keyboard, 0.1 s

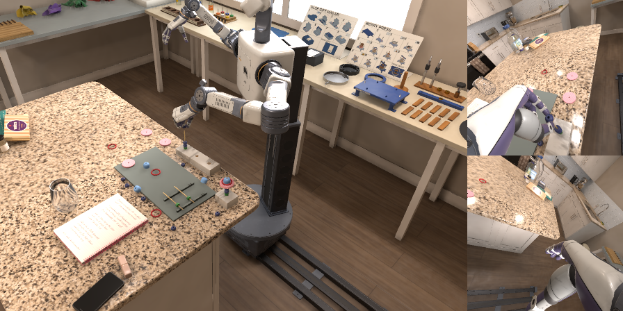R -299 811 2044, 0 100 0, -95 0 -32, 96, tips 15 -12 123, 21 106 124, 4 106 125, -13 107 122, -28 104 102. L -190 907 1354, 0 96 26, 100 0 -1, 5, tips 16 -31 124, 16 -60 126, 6 -44 67, -10 -42 59, -22 -40 53. Base. Camera 1072, 2 62 79, 100 -3 0

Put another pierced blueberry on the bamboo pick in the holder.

L> f7 x5
